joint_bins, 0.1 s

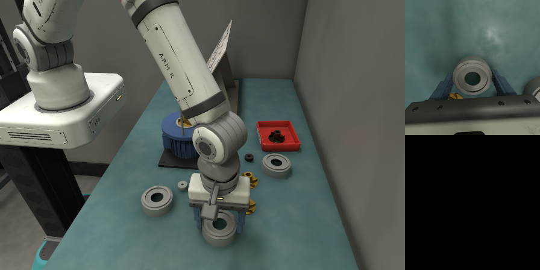R joints 31 50 96 0 34 -121, 551 -289 26, 1 0 -100, -100 -1 -1, 73. Torso joints 496. Base. Camera 581 -628 491, -14 81 -57, 99 15 -3

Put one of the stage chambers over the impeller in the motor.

128 125 129 128 130 128 146 128 128 128 128
